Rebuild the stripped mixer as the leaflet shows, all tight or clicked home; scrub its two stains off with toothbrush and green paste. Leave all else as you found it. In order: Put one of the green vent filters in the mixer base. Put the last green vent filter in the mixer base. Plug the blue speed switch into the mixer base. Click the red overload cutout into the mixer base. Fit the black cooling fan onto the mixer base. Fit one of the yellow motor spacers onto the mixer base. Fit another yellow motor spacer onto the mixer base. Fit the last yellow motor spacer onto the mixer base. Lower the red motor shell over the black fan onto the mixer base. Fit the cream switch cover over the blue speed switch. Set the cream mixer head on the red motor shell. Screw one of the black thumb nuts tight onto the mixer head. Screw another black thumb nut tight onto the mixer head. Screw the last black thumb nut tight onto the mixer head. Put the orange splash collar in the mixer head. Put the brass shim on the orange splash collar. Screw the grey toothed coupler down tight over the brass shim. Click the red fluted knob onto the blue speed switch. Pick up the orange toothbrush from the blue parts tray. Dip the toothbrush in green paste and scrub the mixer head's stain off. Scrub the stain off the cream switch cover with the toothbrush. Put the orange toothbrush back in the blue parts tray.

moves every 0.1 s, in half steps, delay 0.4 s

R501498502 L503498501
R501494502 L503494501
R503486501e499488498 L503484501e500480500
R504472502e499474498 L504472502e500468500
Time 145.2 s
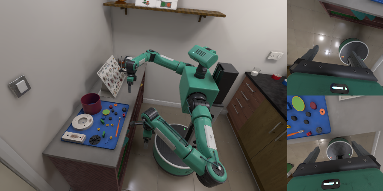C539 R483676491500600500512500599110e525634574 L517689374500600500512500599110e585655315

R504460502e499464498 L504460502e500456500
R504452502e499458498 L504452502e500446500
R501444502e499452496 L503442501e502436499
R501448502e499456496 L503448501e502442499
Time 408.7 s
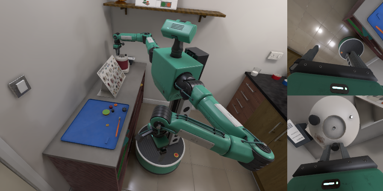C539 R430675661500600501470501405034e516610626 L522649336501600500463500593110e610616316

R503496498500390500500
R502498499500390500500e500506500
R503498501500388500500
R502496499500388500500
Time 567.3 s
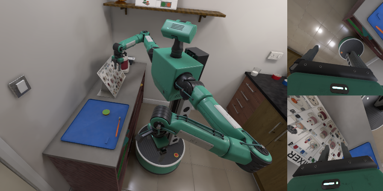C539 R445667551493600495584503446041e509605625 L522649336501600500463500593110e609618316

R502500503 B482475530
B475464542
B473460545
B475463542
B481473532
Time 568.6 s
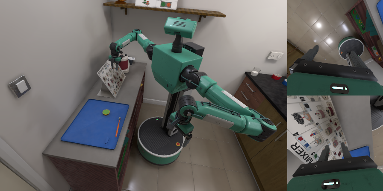C539 R438667552494600494592503462041e488605637 L551650354501600501447500585110e641619351

hold
hold
R507506475501480502482
R513514448504458502500
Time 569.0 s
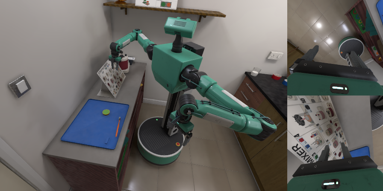C539 R438667554494600494592503462041e489605637 L551649355500600500448500585110e641618351

R515522419504438502500
R520528399504424502500
R522530390507416503500
R524532386505412504500
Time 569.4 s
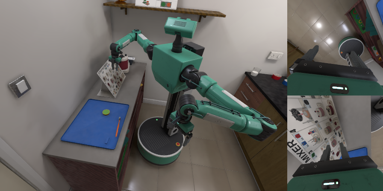C539 R439668550494600494596504471023e487606636 L552649355500600500447500585110e641618351

R524532386504412502500e401566398
R525532388504414502500
R522532388504414502500
R522534388504414502500
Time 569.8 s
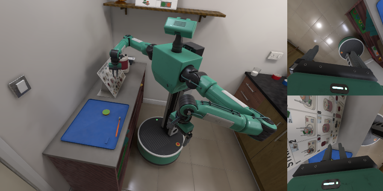C539 R442674527495600495595506529023e466617624 L551649355501600500447500585110e641618351

R521534386504414502500
R522534388504412502500
R524536386503412501500
R522536388503414501500e470522375
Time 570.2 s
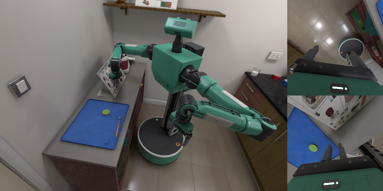C539 R447682502497600496557505582023e447632601 L551649355501600500448500585110e641618351

R522536390501414502500
R523536389500414500500
R522540390502414499500
R522540390500414500500
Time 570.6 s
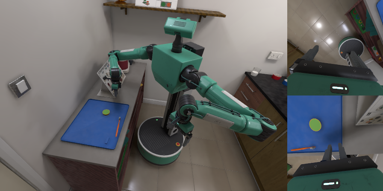C539 R452690477498600498495502600023e436642573 L551649355501600500447500585110e641619351

R522542390500414500500
R521546393500416500500
R518548400500422500500
R518550410500428500500
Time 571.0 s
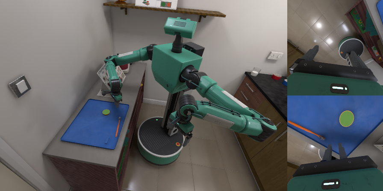C539 R457699452499600499435500576023e433645546 L551649355501600500447500585110e641619351

R512548433499446498500
R509542460499466498500
R504524485498484501500
R499506498
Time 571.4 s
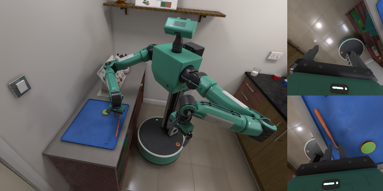C539 R461709429500600500403500525023e436646522 L551649355501600500447500585110e641619351

hold
hold
hold
hold
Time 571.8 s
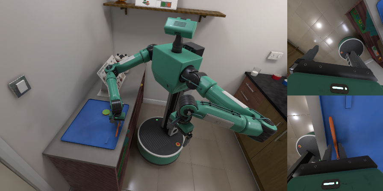C539 R463717421500600500400500502023e441648511 L551649355500600500448500585110e641618351

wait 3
R501518504
R502536503499502498500
R501528502
R501510502500500500500
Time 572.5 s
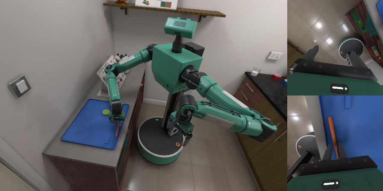C539 R463717421500600500400500503023e441648511 L551649355500600500447500585110e641618351

hold
hold
R499496503500500500478 L502498503500500500460
L502498503500500500460
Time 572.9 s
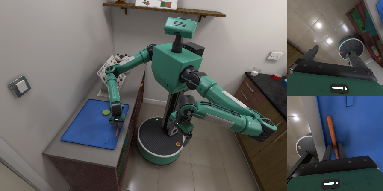C539 R463722421501600500400501504023e442651511 L551649355500600500448500585110e641618351

L504498502500500500460
L504500502500500500464
hold
hold
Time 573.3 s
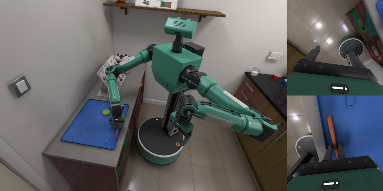C539 R463722421500600500400500503012e442651511 L551649355501600500448500585089e641618351

hold
hold
R501494502500504500500
R499472503499524498500
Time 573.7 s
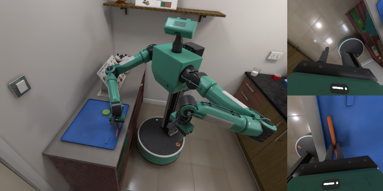C539 R463722421500600500400500503011e442651511 L551649355501600501447500585042e641619351

R499448503496548498500
R498438504495572493500e492498517
R499436506496592491500e495506521
R496440505498600489500
R496444505498600489500
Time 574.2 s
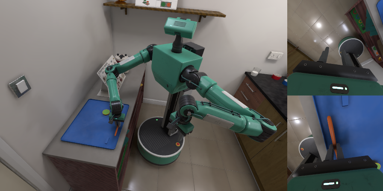C539 R463720421501600500401501511011e441650512 L551650355501600501448500585042e641619351

R496448505499600488500
R498448504500602486500
R498450504501602484500
R496452505501600484500e504514509
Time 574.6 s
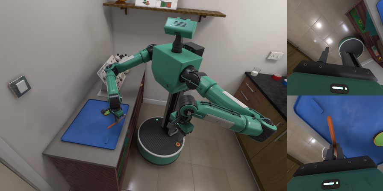C539 R462705422505600494434508574011e440650516 L551649355501600501448500585042e641619351

R499452506502600482500
R499454506504600481500
R496454505505598479500
R498456504507596478500 L501496504500498500500e504478499
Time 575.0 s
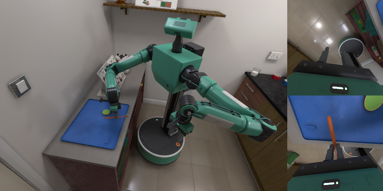C539 R461694422509599489505511599011e439651519 L551649355501600501447500585042e641619351

R498460504507588478500e502504499 L487494514505488504500e511412505
R499464506508578480500e506510498 L471490525510480508500e506372513
R497464507508578480500 L451488538515470511500e486374507
R498462504509586477500 L427482553525454515500e462382504
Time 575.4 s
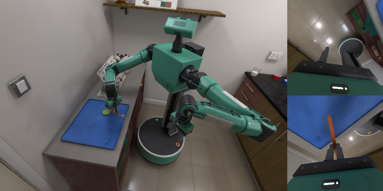C539 R460684423514598483572502569011e439653522 L551650355501600501447500585042e641619351

R498458504511594473500 L406478565533442516500e447396500
R498456504511596470500 L395474570539438514500e437416497
R498456504513596469500e489482505 L395472573545438513500
R499458506516596467500e487476506 L395472573547438509500
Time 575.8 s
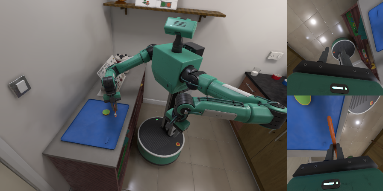C539 R460676423517596479598485514011e440655522 L543648361494599509433489573042e641597352

R497456507518596466500 L395470573552438505500
R499458506517594464500e493488505 L395470573554442501500
R498458504517594464500e488478508 L395470573557444497500
R496456505518592463500e491484504 L393468571560448495500e424514477
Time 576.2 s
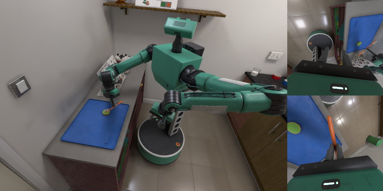C539 R459667423522594474577467446011e440656523 L521643375476592531410467530042e628578352

R497456507522592461500 L397468569560452492500e428550467
R499458506522592458500 L403470564561456490500e425556469
R499460503522590458500 L416472558556464490500e432540479
R499460506523588460500 L434476545545472491500e445536484
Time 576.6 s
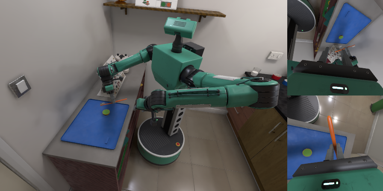C539 R459658424526591469513464407011e438652524 L498637390460576551408468476042e612569351

R499466506519572465500 L455482533530482494500e462532487
R501480504511538480500 L480490516516492499500
R502494503503512493500
R501498502500502500500
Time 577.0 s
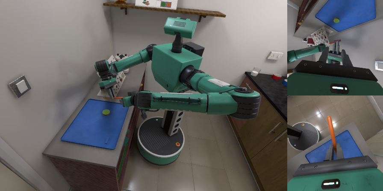C539 R458650424531588464442487419011e438651524 L478632402448556565419493441042e596578345

hold
hold
L501498504
L502496506
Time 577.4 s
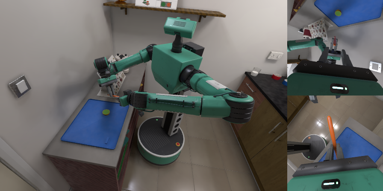C539 R458646425532586462423501436011e438651523 L474631405445550567423501437042e592582344

hold
hold
L491512518
L478526535
L467534547
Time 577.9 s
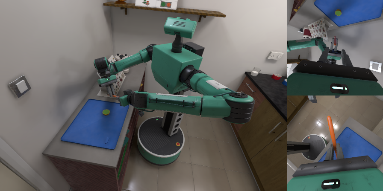C539 R458646425532587462423501436011e438651523 L474630405445550567423500437042e592582344

L460536552e433514502
L466530545e444522500
L478520532
L491508518
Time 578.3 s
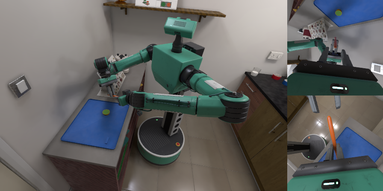C539 R458646425532587462423500436011e438651523 L471634410445550567423500437042e588582344

hold
hold
hold
hold
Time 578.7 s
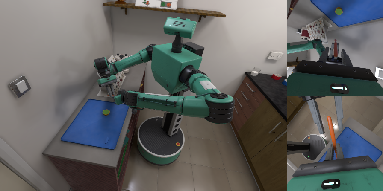C539 R458646425532587462423501436011e438651523 L464640418445550567423500437042e577584345

hold
L500498500500498500460
L500498500500498500460
L500498500500500500462
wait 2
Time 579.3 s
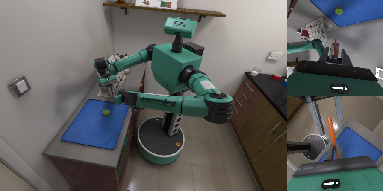C539 R458646425532587462423501436011e438651523 L464640418445550567423500437042e576584345

hold
hold
R502498503500500500540
R502498503500500500540
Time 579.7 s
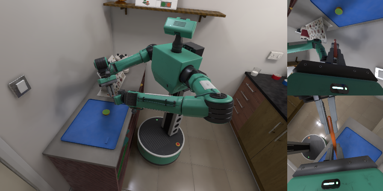C539 R458646425532587462423500437011e438651523 L464640418445550567423501436011e576585345

R501498504500498500535
hold
R501498502
hold
R503498501503500505500e495486496 L501498504485514520500
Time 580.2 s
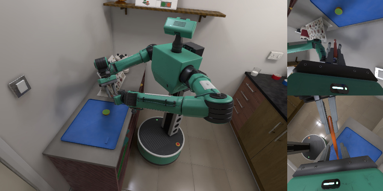C539 R458646425532587462423501437045e438651523 L464640418445550567423501436011e576585345

R506494498511500509500e488456489 L502498503457538551500e500524493
R508492494517500515500e482434481 L503498501441552572500e499516496
R510492493519500516500e484428477 L501496502438558579500e496508498
R507494495515500511500e489444481 L502498503435560579500e494506499
